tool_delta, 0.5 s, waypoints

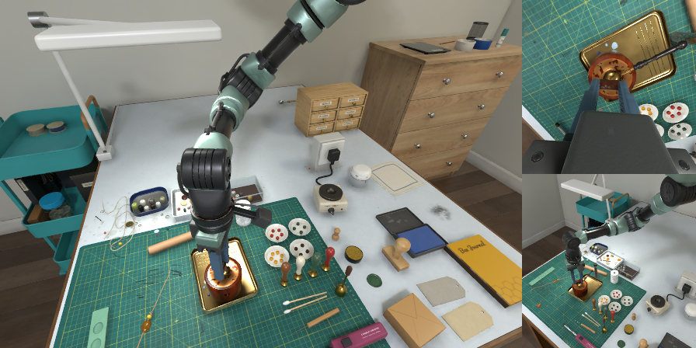R -76 461 285, 0 100 0, 19 0 98, 26. Camera 554, 0 62 78, 100 0 0

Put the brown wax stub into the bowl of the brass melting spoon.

R501501513500500500490
